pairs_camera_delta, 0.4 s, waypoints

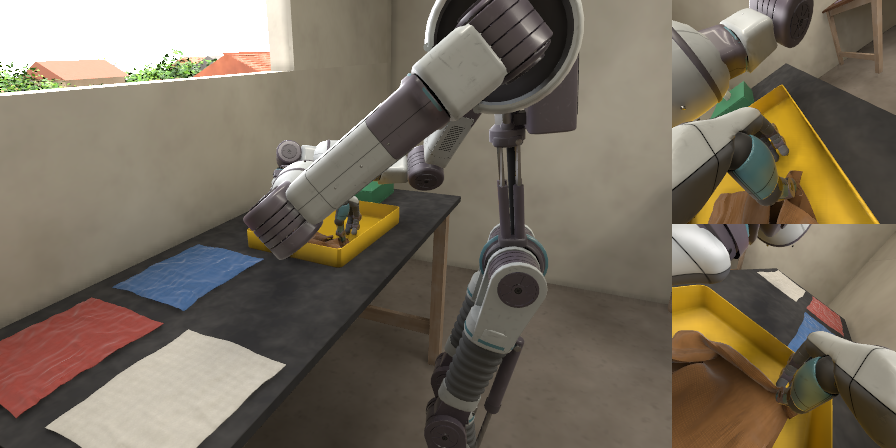R -173 29 1458, 3 94 34, -41 32 -85, 0, tips 22 50 153, 29 68 153, 6 63 154. L 36 28 1462, 6 92 38, -50 36 -79, 40, tips 21 -28 153, 30 -88 154, 6 -88 154. Base. Camera 565, -3 -94 -35

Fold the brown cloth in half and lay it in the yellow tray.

R: position x=+0 y=+0 z=+0 thumb thumb_x=+2 thumb_y=+23 thumb_z=-9 index index_x=+0 index_y=-12 index_z=-5 middle middle_x=+1 middle_y=-7 middle_z=-4 | L: position x=+0 y=+4 z=+1 thumb thumb_x=+0 thumb_y=+0 thumb_z=+0 index index_x=+0 index_y=+0 index_z=+0 middle middle_x=+0 middle_y=+1 middle_z=+0 | base forward=+0 left=+0 turn_left=+0.0
